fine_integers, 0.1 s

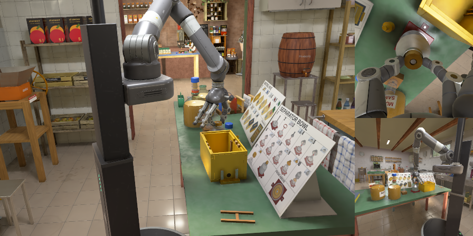R 454 75 145, -1 0 -100, -99 -15 1, 35, tips 0 -32 176, 30 120 160, 0 27 178, -30 119 162. Base. Camera -268 -1088 629, 37 87 -32, 91 -41 -4
45412,7502,14461,23825,-20422,-60,3528,0,-3157,17584,3034,12041,16031,0,2701,17803,-3034,11915,16196,0,0,0

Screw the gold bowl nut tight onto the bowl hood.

45417,7517,14555,23098,-21241,-61,2028,0,-218,16428,3034,11247,16624,0,-1330,15869,-3034,11156,16752,10,0,1
